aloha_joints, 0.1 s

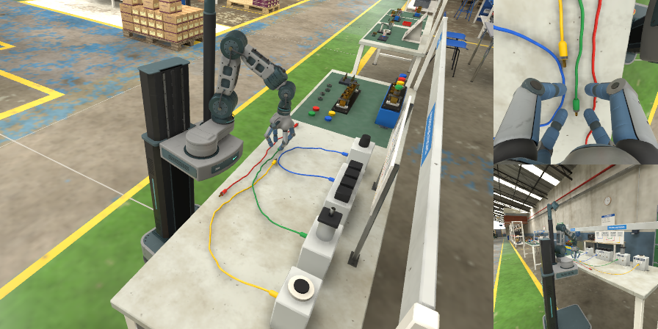R joints -99 72 0 131 1 50 -120, 281 287 60, 0 -1 -100, -83 56 -1, 50, tips 0 -35 157, 34 0 158, 0 34 158, -34 0 157. Torso joints 585. Base. Camera 919 -820 866, -47 65 -60, 77 64 8
[-1.727, 1.253, -0.008, 2.283, 0.013, 0.867, -2.086, 0.31, 0.000, -0.035, 0.157, 0.034, 0.000, 0.158, 0.000, 0.034, 0.158, -0.034, 0.000, 0.157, 0.585, 0.000, 0.000, 0.000]

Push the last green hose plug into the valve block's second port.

[-1.724, 1.251, 0.003, 2.287, -0.006, 0.851, -2.073, 0.31, 0.000, -0.035, 0.157, 0.034, 0.000, 0.158, 0.000, 0.035, 0.157, -0.035, 0.000, 0.157, 0.585, 0.000, 0.000, 0.000]
